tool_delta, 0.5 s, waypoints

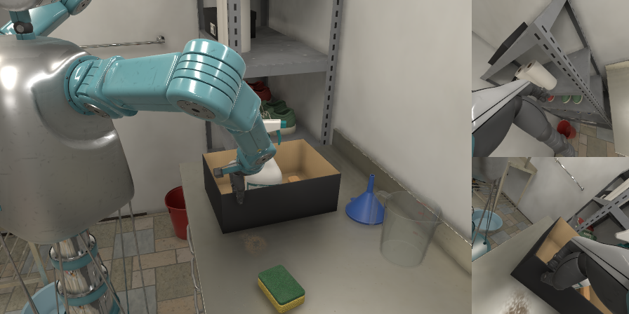R -6 533 792, 0 100 1, -25 -1 97, 0, tips 14 38 124, 20 50 125, 4 51 125. L -195 67 1213, 0 100 0, -54 0 -84, 96, tips 15 12 123, 21 -106 124, 4 -106 125. Camera 640, -1 46 89, 100 3 0

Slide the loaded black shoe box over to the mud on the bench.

R554430499500501500501t503520492i500486495m501494497 L500501500
